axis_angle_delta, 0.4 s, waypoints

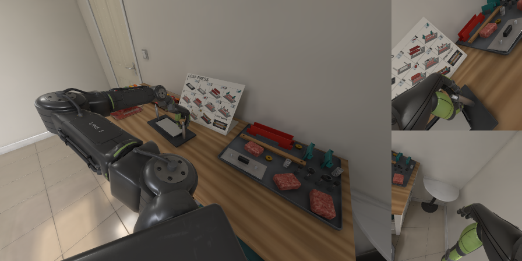R 278 -286 366, 0 0 -100, 100 0 0, 96, tips 15 -12 123, 21 106 124, 4 106 125, -13 107 122, -28 104 102. L 170 646 95, -1 1 -100, -98 -21 1, 5, tips 15 -34 124, 24 -59 125, 5 -49 122, -9 -40 61, -20 -39 54. Base. Head 71 37. Camera 46 83 500, 26 75 -60, 94 -33 0

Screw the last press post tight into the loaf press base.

right position: 0.1 0.0 0.0; rotation: -0.12 0.99 -0.02 0.1
left position: 0.4 -0.2 -0.2; rotation: -0.01 0.02 -1.00 30.5; gripper: 0.0; thumb: 0.4 -3.1 -1.5; index: -0.4 1.9 -0.8; middle: 0.0 0.7 -0.4; ring: 0.0 0.0 -0.4; little: 0.0 -0.1 -0.3
base: 0.0 0.0 0.0
